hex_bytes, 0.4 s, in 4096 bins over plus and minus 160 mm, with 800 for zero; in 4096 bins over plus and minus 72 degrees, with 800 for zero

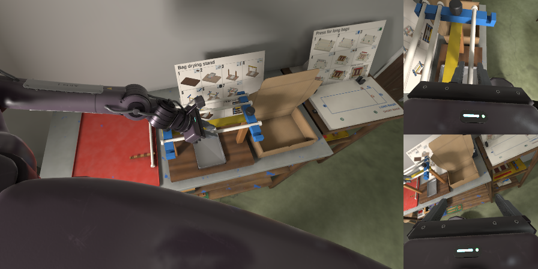R 579 401 33, -21 64 74, 96 26 5, 110. L 35 551 327, 69 71 15, 21 0 -98, 28. Base. Head 17 60. Camera 805, 0 87 50, 100 0 0

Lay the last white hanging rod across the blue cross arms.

8008008008008008000008297954C7800800800C66800800800800800
